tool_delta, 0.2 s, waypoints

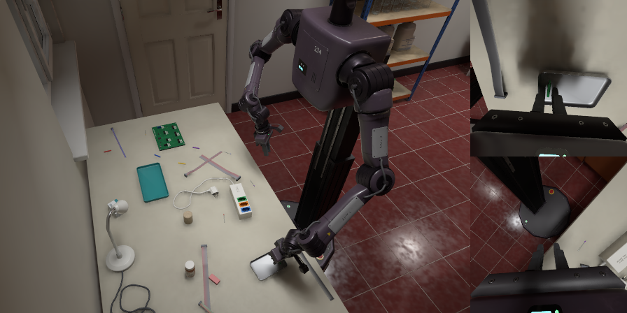R 190 1053 1119, 24 97 -10, -38 0 -93, 20. L 208 1159 628, -13 96 23, -87 0 -50, 12. Base. Camera 1178, 3 70 72, 100 -4 0

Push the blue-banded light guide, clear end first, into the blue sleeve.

R502500502499500504497 L497500484502501506500
